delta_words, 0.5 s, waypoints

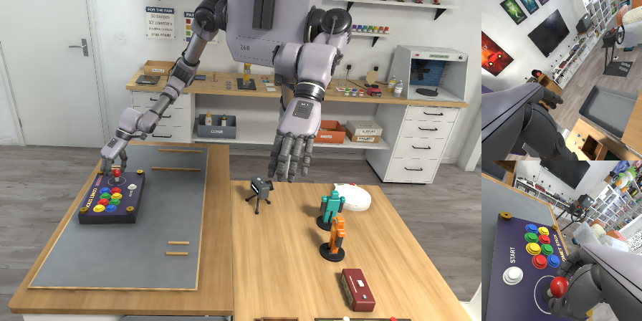R -444 747 1192, 0 100 1, -60 1 -80, 38, tips 15 21 124, 23 73 126, 5 73 125, -11 40 66, -27 38 59. L 121 361 660, 0 100 0, 40 0 91, 96, tips 15 12 123, 26 -105 124, 5 -106 125, -16 -106 122, -40 -102 103. Base. Camera 1723, 3 48 87, 100 -7 0

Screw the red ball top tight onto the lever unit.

R left 1 up 1 near 1 ccw 12 close 3t500503500i500497500m500498500r500500500l500500499 L right 0 tipaway 0
